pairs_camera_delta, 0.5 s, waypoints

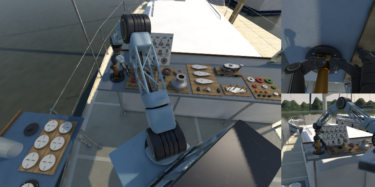R -207 -207 1099, -3 76 65, 100 8 -5, 7, tips 0 -17 158, 30 95 176, 0 13 161, -30 95 176. Base. Camera 770, 0 -61 -79

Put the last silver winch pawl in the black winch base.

position x=+1 y=-25 z=-32 rotation rx=+0.0 ry=-0.2 rz=+0.2 grip=+11 thumb thumb_x=+0 thumb_y=-5 thumb_z=+0 index index_x=+0 index_y=+16 index_z=-9 middle middle_x=+0 middle_y=+7 middle_z=+0 ring ring_x=+0 ring_y=+17 ring_z=-9 | base forward=+0 left=+0 turn_left=+0.0
